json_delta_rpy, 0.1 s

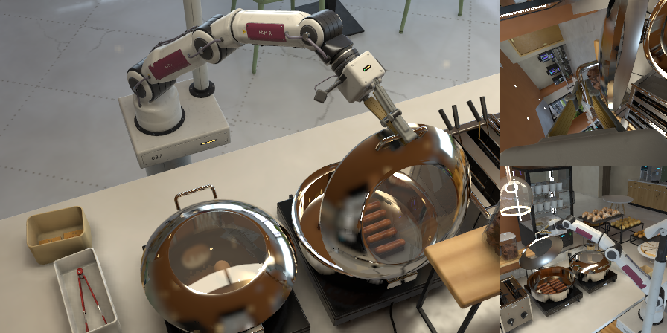R 759 384 540, 84 31 -44, -47 0 -89, 9. Camera 1410 -172 1390, -62 21 -76, 35 94 -2

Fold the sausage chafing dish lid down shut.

{"arm": {"position": {"x": -3.5, "y": -0.1, "z": -0.6}, "grip": 0.00}}
